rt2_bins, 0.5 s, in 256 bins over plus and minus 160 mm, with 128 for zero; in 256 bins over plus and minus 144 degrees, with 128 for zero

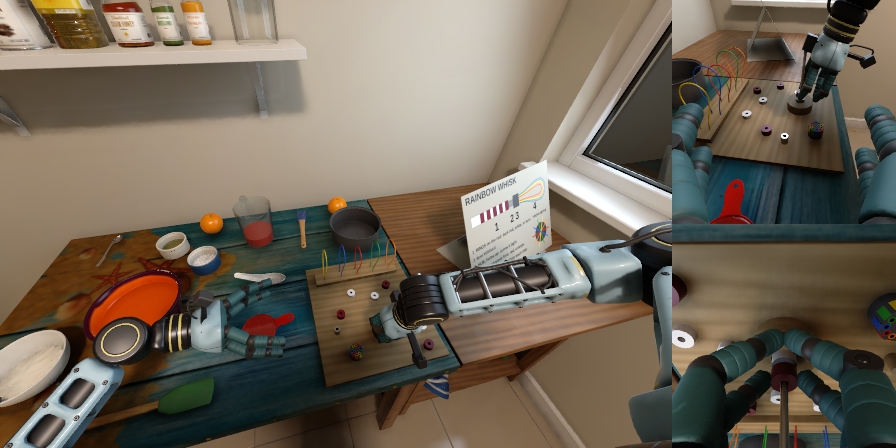R 392 -210 816, 28 0 -96, -1 100 0, 0, tips 19 -7 130, 19 7 130, -19 17 131, -19 -17 131. L 416 48 937, 14 -96 -26, -99 -15 0, 112, tips 19 66 131, 19 -66 131, -19 -66 131, -19 66 131. Base. Camera 136 -19 1388, 74 -17 -65, -22 -97 0

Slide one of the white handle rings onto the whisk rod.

0 167 128 172 128 135 115 170 128 115 129 128 142 129 128 137 129 128 119 129 128 128 128 128 128 128 0 128 128 128 128 128 128 128 128 128 128 128 128 128 128 128
